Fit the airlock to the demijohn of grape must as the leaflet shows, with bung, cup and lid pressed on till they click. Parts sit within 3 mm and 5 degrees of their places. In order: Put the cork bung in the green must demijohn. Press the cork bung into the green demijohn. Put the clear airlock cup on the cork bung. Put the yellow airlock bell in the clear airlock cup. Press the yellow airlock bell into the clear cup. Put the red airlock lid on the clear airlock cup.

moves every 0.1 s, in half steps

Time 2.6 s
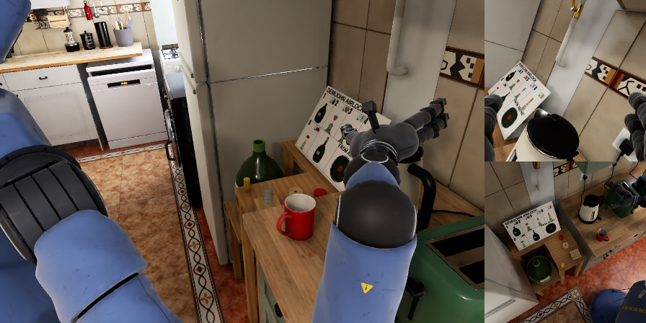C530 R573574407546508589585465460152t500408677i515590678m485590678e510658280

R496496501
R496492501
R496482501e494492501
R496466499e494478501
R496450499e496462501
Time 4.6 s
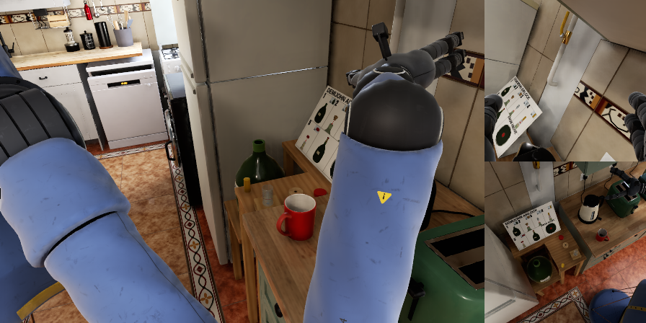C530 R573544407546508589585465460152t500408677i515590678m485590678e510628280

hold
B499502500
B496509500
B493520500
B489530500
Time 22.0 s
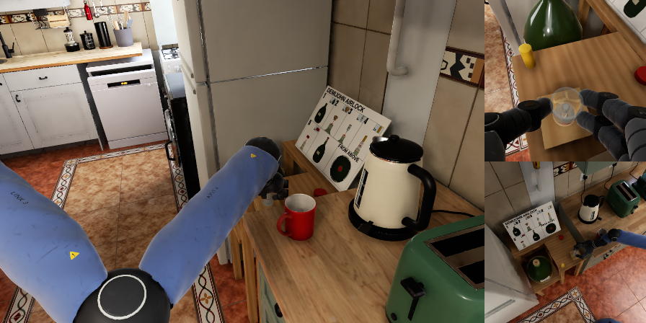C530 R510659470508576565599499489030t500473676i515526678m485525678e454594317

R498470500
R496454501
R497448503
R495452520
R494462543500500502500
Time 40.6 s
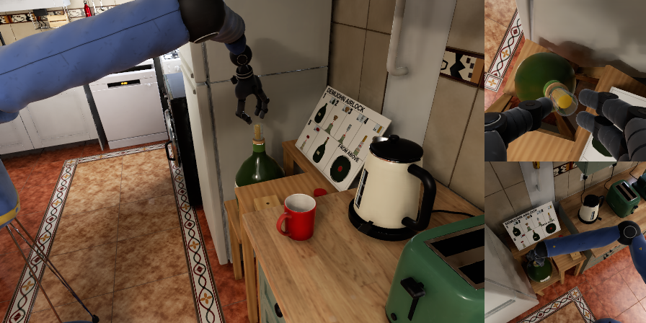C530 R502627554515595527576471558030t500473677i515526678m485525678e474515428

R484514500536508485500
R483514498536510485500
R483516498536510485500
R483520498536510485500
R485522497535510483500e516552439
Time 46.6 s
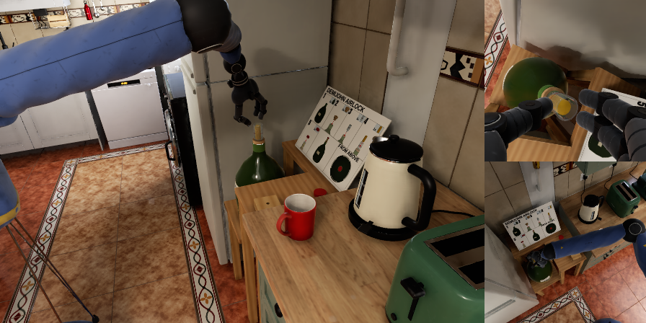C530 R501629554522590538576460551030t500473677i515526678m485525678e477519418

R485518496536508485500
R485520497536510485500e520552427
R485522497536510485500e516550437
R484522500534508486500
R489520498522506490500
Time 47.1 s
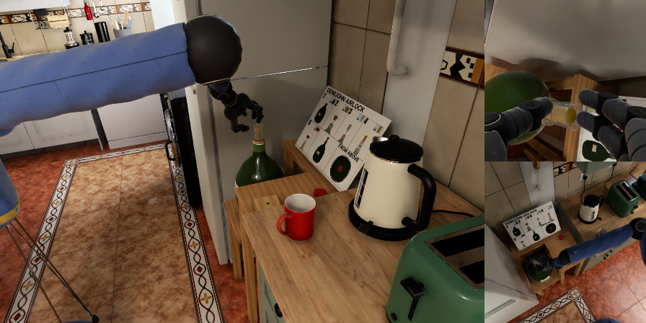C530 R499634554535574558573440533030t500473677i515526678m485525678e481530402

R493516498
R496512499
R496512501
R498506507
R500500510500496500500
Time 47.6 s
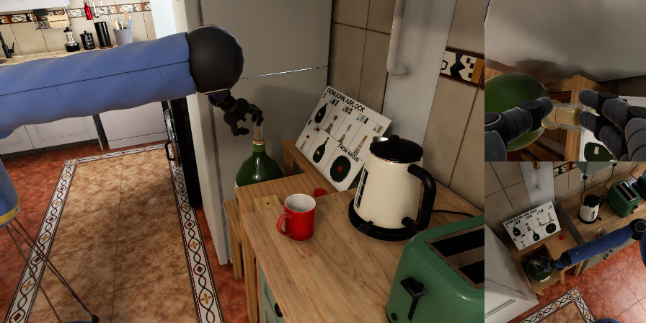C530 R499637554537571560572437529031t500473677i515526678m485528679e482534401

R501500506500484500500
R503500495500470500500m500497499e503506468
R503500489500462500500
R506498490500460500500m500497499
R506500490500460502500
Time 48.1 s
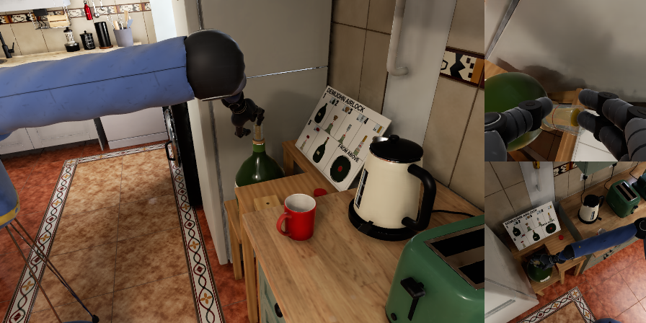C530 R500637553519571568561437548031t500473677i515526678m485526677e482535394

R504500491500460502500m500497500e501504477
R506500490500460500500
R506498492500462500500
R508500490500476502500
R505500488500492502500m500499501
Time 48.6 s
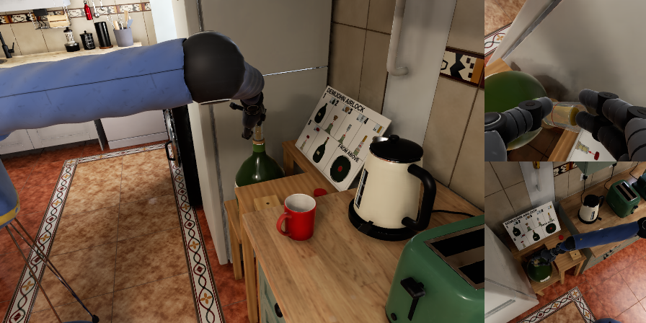C530 R501637551500570571546437563030t500473677i515526678m485524678e482535389

R501500496499514502500
R497500503498530500500
R494502510498538500500m500499500e500502518
R494502510500540500500e500498525
R495502512500540502500m500501500
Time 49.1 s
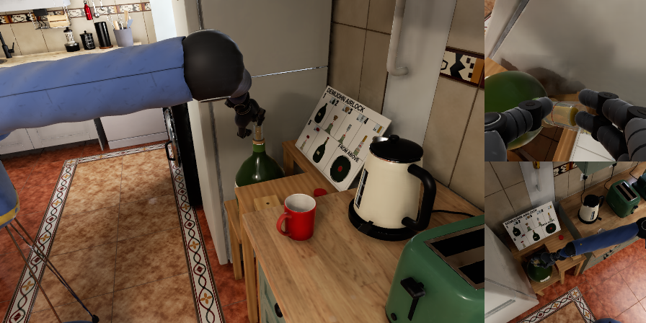C530 R501637552519570569561437548030t500473677i515526678m485524678e482534391

R497502511500540502500
R498502511498540500500
R497502511498538500500
R496500507498526500500m500503501e498500535
R494498499m500503501
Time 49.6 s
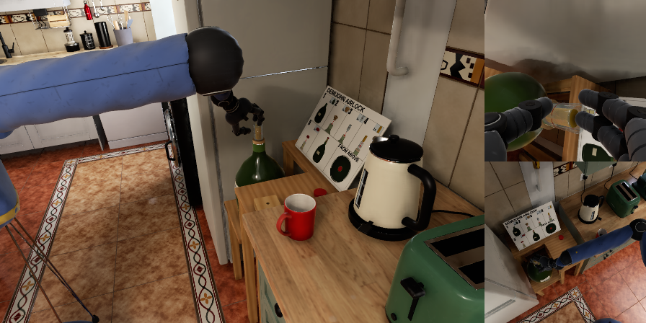C530 R500637554537571561572437530030t500473677i515526678m485524678e482534400

R495492497m500503501
R494488499m500503501
R494482501m500502501
R495482503498500500500m500500501e498488507
R500478502487496505500m500499499
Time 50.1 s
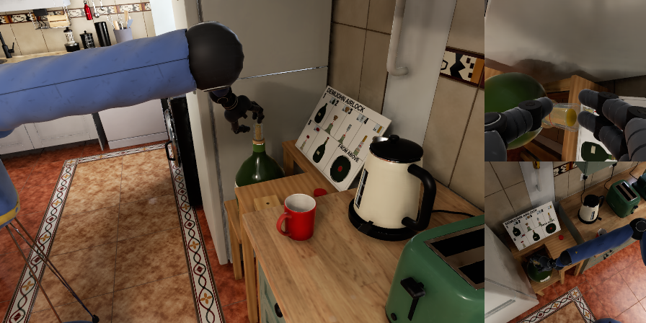C530 R500634554536572560573438530031t500473677i515526678m485527679e482532401

R504474501474492512500m500498499
R508470500469490516500
R508472500467492516500
R508474500465492517500e480456579
R507476502464490515500e476458588
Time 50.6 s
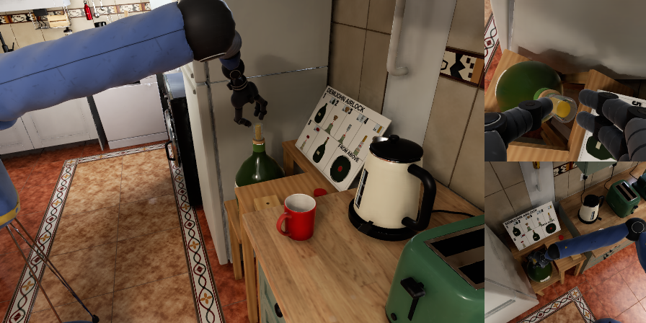C530 R502629554521589540576460551030t500473677i515526678m485525678e478522413

R509480502464490515500e473466593
R509484502464490515500e469476602
R509486504465492517500e463482612
R509486504465492517500
R509488504464490515500
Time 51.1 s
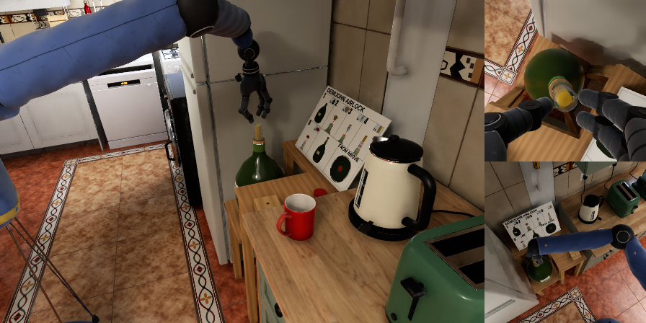C530 R505626554504599512575489566030t500473677i515526678m485525678e470514438

R507490504468490514500
R501492504479494507500
hold
hold
hold
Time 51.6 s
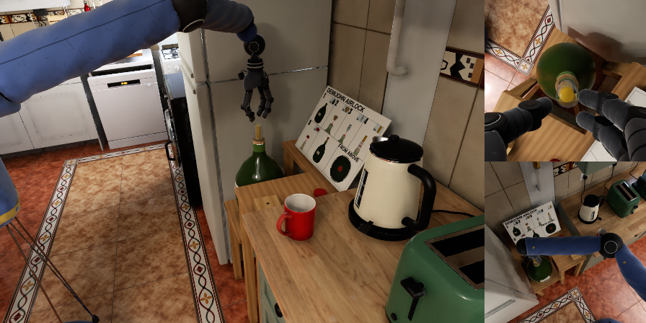C530 R506625554500600500572500569030t500473677i515526678m485525678e463514454

Rm500501500
Rt500491503i500509503m500509503
Rt500470506i500530506m500530506
Rt500453504i500545504m500545504
Rt500450498i500553497m500553497
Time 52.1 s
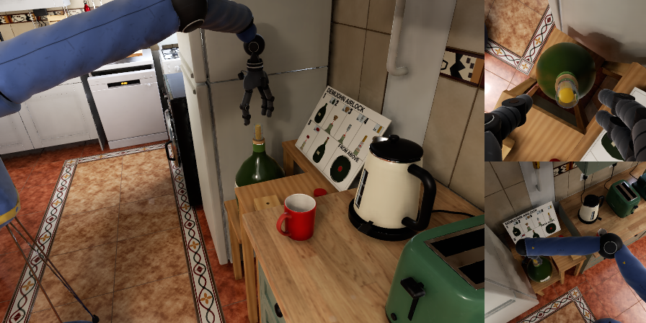C530 R506625554500600500572500569085t500445683i515553684m485553684e463514454

Rt500464494i500537494m500537494
Ri500521495m500521495
Rt500491496
Rt500496498
R498498499t500502499i500496500m500496500
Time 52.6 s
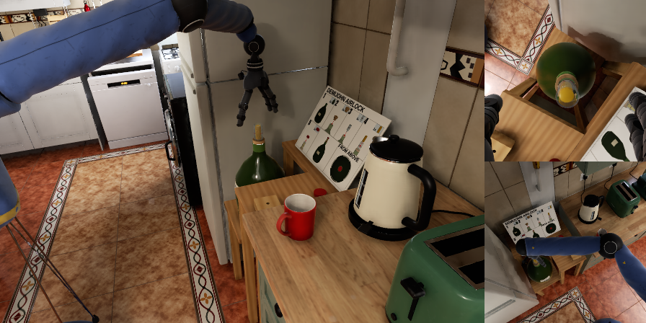C530 R506625554500600500572500569152t500408677i515591678m485591678e463514454

R506502490t500512500i500488500m500488500
R515510478500498500500t500512500
R529522460500492500500t500511499i500490499m500490499
R542530445500490500500t500507499i500490499m500490499e518520473
R553538432500486500500t500506500i500489500m500489500e521520466
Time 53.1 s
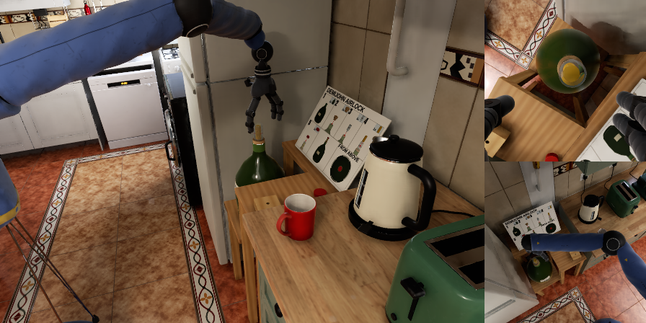C530 R514631545500600500568500573125t500425676i515572678m485572678e466516449

R558542426500484500500t500506500i500489500m500488500e522524464
R560544424500482500500t500506500i500488500m500488500e522528464
R559544422500482498500t500507500i500489500m500488500e522532464
R560544424500480498500t500508500i500488500m500488500e525548459
R561542421500480498500t500508500i500488500m500488500
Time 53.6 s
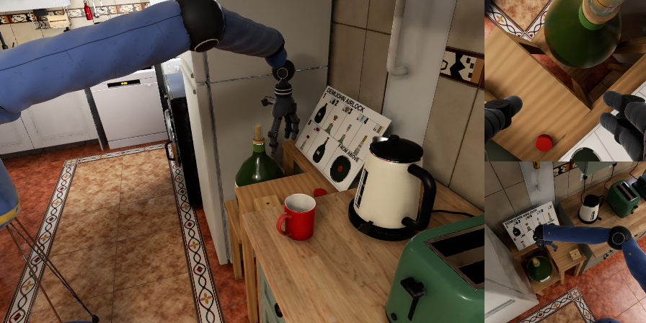C530 R530643525499600500555501584097t500435677i515555678m485554678e472522437

R563544421500482500500t500509500i500488498m500488496
R562544423501482498500t500509500i500488492m500488491e520554464
R560544424501480498500t500510500i500488486m500487484
R559546422500480498500t500509500i500494491m500495493
R560546426500482498500t500511494i500496493m500496493e511558485
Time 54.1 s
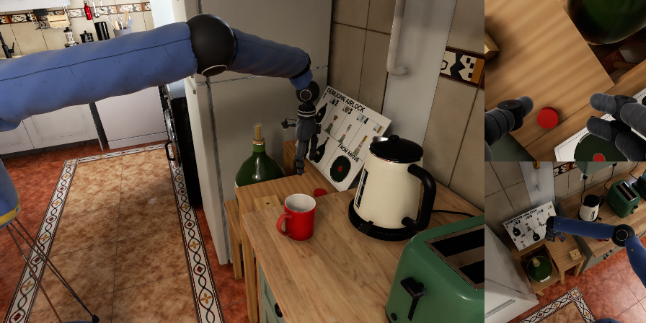C530 R547656505500600500539500592066t500449676i515538666m485537665e477532426

R556550427500484498500t500512489i500497495m500498496
R552552434500486498500t500512485m500498496
R541548447500488498500t500508494m500499498e503564503
R525540465500492498500t500503503i500496498m500496499
R512530481500496498500t500498503i500500499m500501500
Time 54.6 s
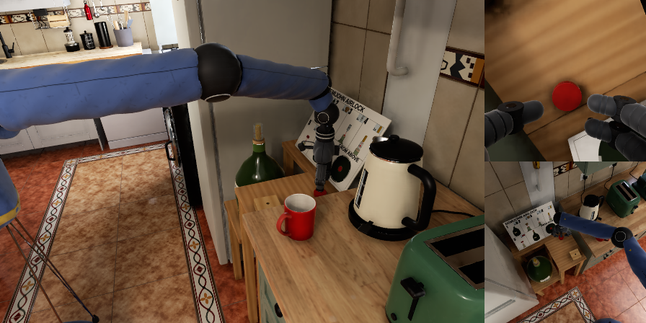C530 R559669491500600500529500596048t500463667i515533661m485533661e479545422

R502514493t500500494m500501500
Rt500501493
hold
hold
R495510503t500500499
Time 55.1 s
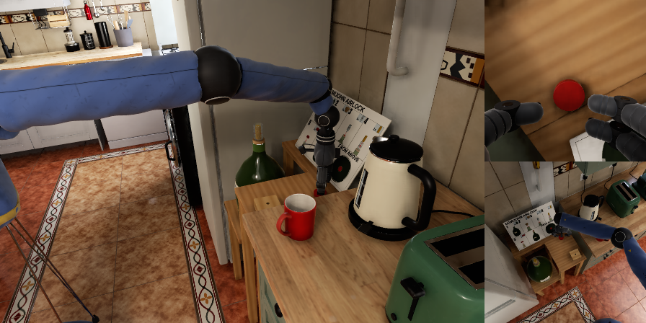C530 R559671490500600500529500596048t500464660i515534661m485535661e479546422

R493522506
R491532506
R495530503t500504499i500496499m500496499
R496528499t500505499
R496524499i500495500
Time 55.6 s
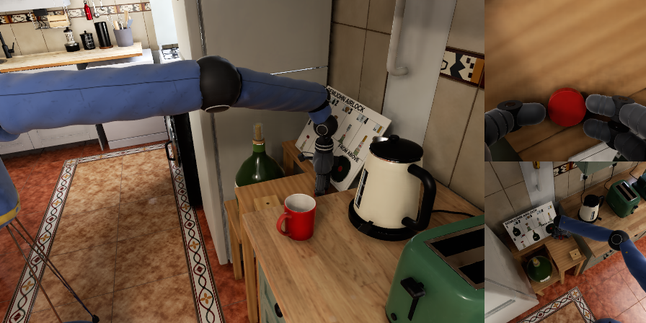C530 R559680491500600499529501596042t500467659i515531660m485532660e479552425

R496512499t500505500i500495500m500495500
Rt500501500i500500501m500495500
R496498499i500501500m500495500
Ri500499500m500500499
Rt500504499i500496499m500498499
Rt500508497i500493498m500495498
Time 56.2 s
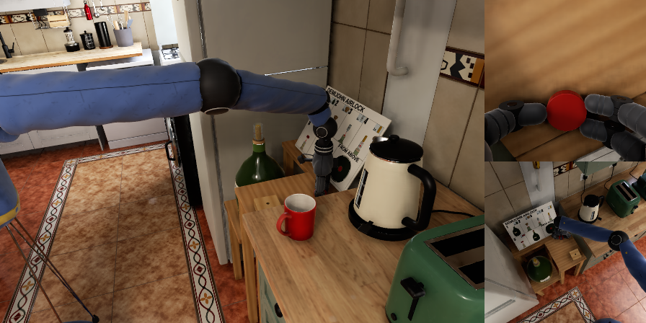C530 R559681491500600500529500596037t500469658i515530660m485528660e479553425

Rt500510496i500491497m500493497
hold
R496494499t500509497m500493498
R496484501
R493470504
R485448514500502500500i500491497m500493497
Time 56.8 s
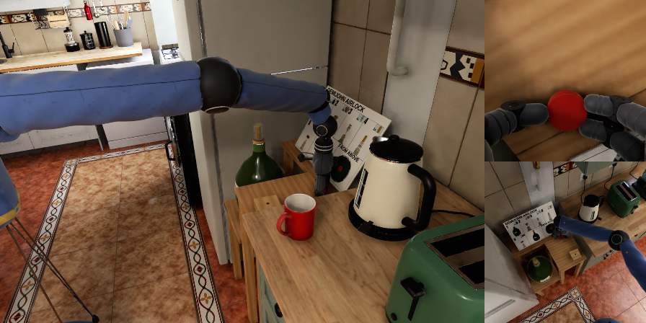C530 R558679492500600500529500596036t500470658i515529660m485527660e479552424

R476432526500504500500
R465426543500504500500
R454428556500504500500e489464531
R446434567500506502500
R445438571500506502500
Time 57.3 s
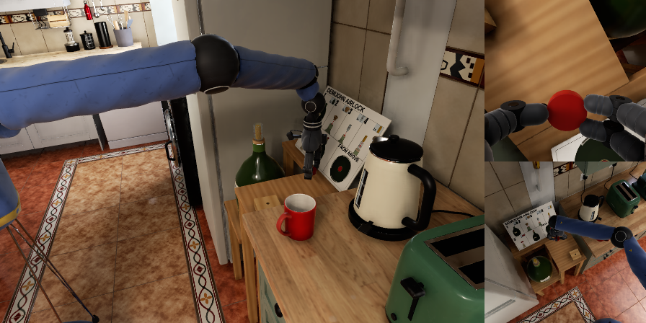C530 R549661504501600500533500595036t500470658i515529660m485527660e478540425

R444442573498506500500
R442448574498508500500
R442448574500508500500
R442448574500506502500e481484556
R442448574500506502500e477480565
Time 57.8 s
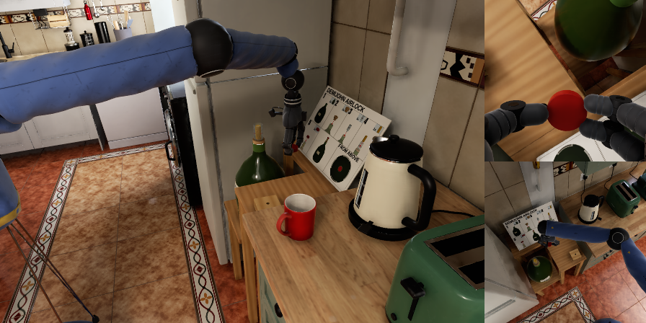C530 R535648523501600500539500592036t500470658i515529660m485527660e475534434

R441448578500506500500e473478568
R442450576500506500500e469472569
R444446573500506500500e467470568
R446452567e469482561
R452460557500504502500e472494556
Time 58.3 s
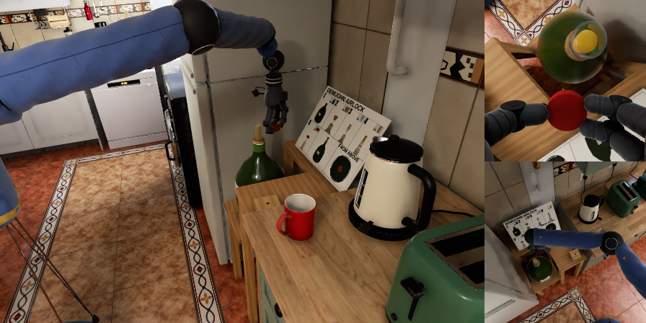C530 R521635543501600500543500590036t500470658i515529660m485527660e468525448

R465470541
R478480528
R487488513
hold
hold
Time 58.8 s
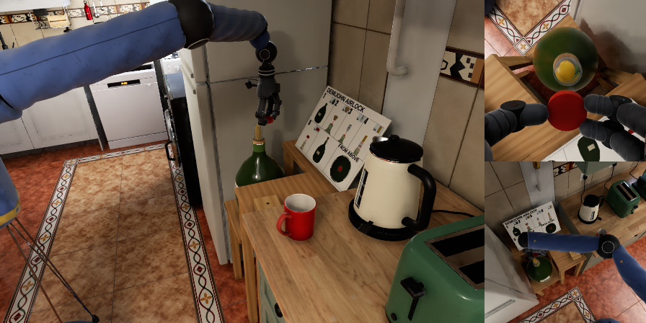C530 R516631550500600500544500590036t500470658i515529660m485527660e465523454

hold
R485498506e493498512
R472502511e490490517
R457504519e490494517
R453508520
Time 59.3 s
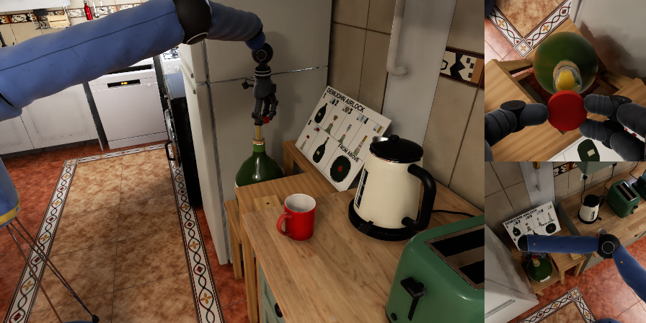C530 R511632552500600500544500590036t500470658i515529660m485527660e464520454

R464512515
R481518507
R492520502
R496520501
R496520499
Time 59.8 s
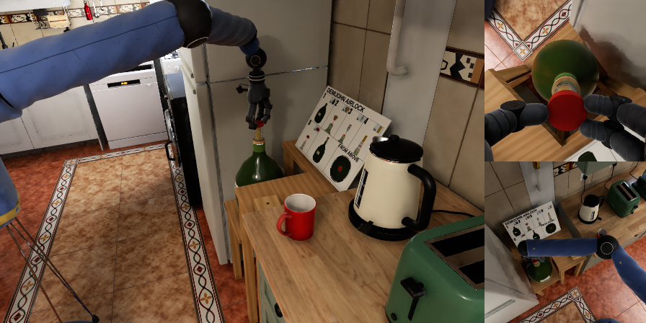C530 R507637554500600500544500590036t500470658i515529660m485527660e464523455

R496522499
R498518499
hold
R498512499
hold
hold
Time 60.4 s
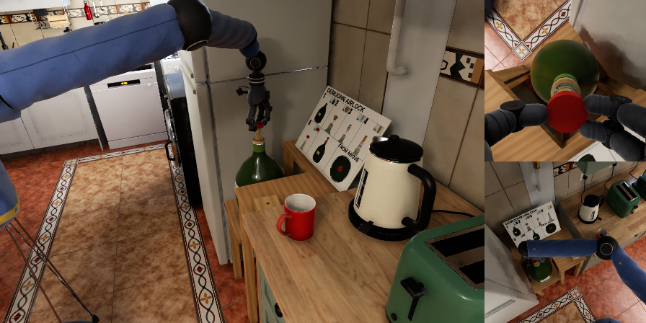C530 R507639554500600500544500590035t500470657i515529659m485526658e465525456

R498504499
R498496499
R498492499
R497488497
hold
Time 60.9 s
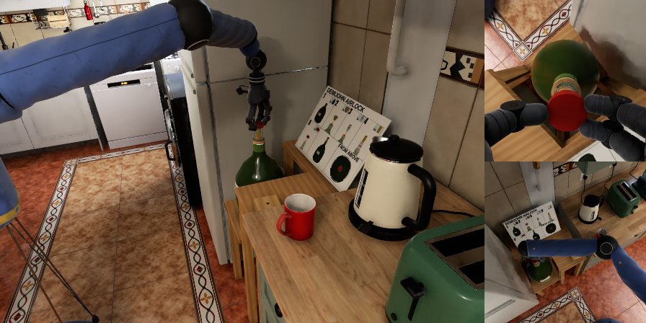C530 R507638554499600500544500590035t500470658i515529659m485527660e465524455

R498490499
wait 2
Rt500504498i500495499m500496498
Rt500500499i500499500m500500499
Rt500498500i500501500m500501500
Rt500498500i500503500m500503500
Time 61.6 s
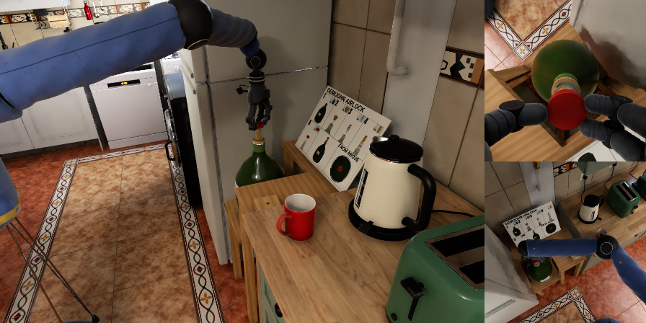C530 R507638554500600500544500590038t500469658i515530660m485528660e465523455

Rt500497500i500504500m500504500
Rt500494503i500507505m500508503
Ri500505504
Ri500502501
Ri500499499
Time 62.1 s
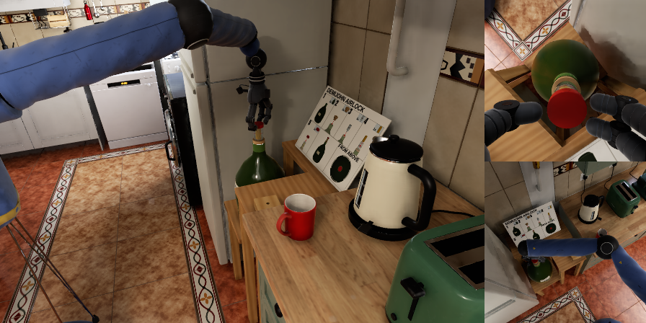C530 R507638554500600500544500590052t500462661i515537663m485536663e465523455

hold
R496488499t500496507i500508512m500508512
R496474499t500488514i500510513m500511513
R493452496505500495500t500489513e503474487
R487430491511500487500i500506505m500507505e517454442
R474424476518500481500e532452402
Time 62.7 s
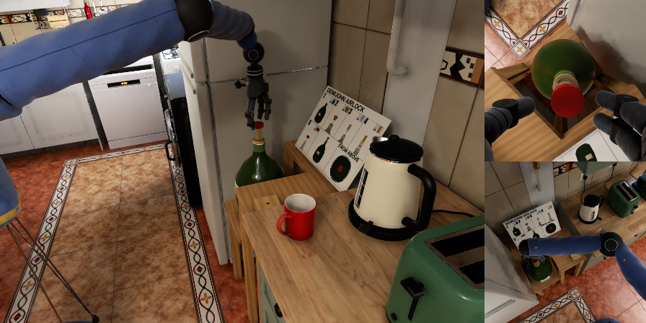C530 R507631553502600502544497590074t500451675i515547676m485547676e466517448

R458436463522500478500e537462380
R449452453523500478500e534474377
R442462448522500478500t500498500e529482380
R440472447520500481500e523492392
R449478459515500486500e515496418
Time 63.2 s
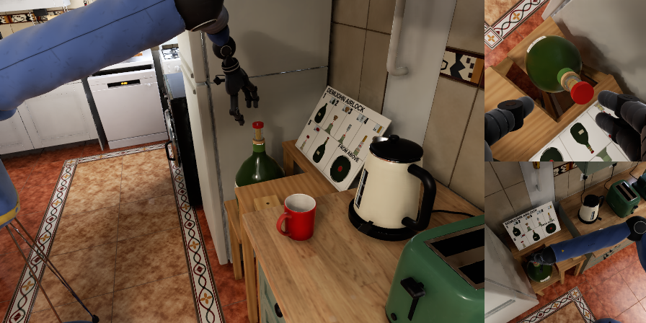C530 R496617543523595521541471586079t500449676i515550678m485551678e474508417

R466486471510500491500e509500451
R482492486
hold
hold
hold
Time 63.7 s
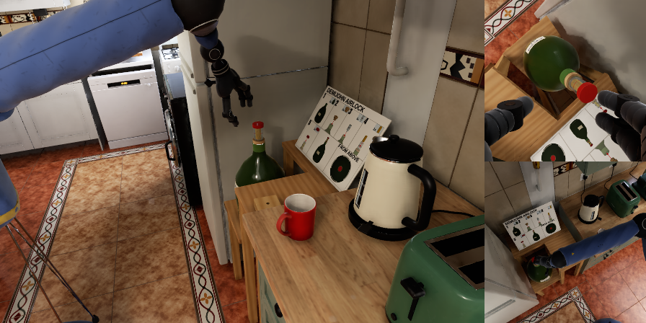C530 R490615538528592527539463584080t500448676i515550678m485551678e475507410

hold
hold
hold
R498496500
hold
hold
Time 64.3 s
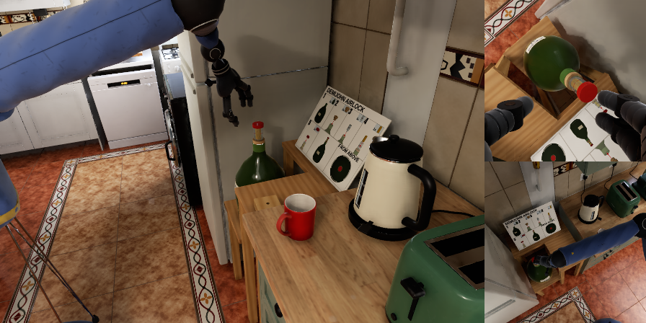C530 R491615538528592527539463584080t500448676i515550678m485551678e475507410

hold
hold
hold
hold
hold
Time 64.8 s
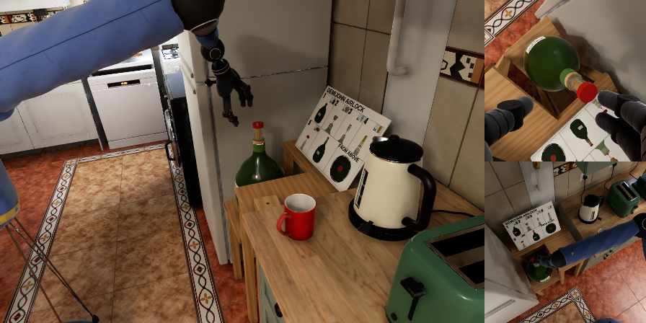C530 R491615538528592527539463584080t500448676i515550678m485551678e475507410

hold
hold
hold
hold
hold
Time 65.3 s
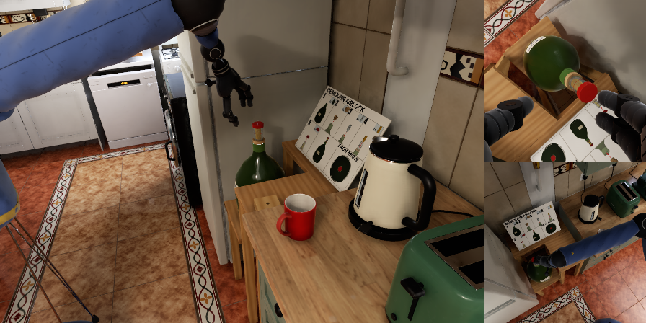C530 R491615538528592527539463584080t500448676i515550678m485551678e475507410

done
